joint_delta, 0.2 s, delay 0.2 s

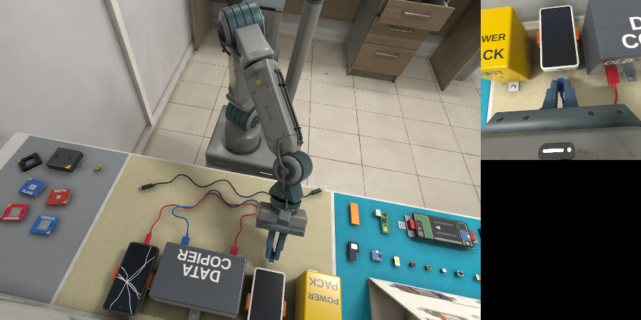R joints 28 11 58 115 -50 33 62, 559 173 53, 62 2 -78, 3 -100 0, 10. Torso joints 292. Base. Camera 753 95 700, -56 -7 -82, -21 98 6

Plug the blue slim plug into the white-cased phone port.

R492507492496484500510490 B500500500
